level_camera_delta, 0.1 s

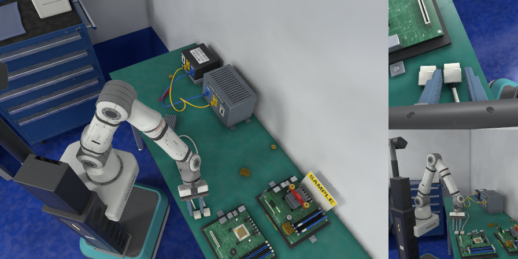R 29 1117 339, 14 79 -59, -97 0 -24, 34. Base. Camera 1142, 2 84 55, 100 -2 0

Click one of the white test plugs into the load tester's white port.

R500506500 B500500500
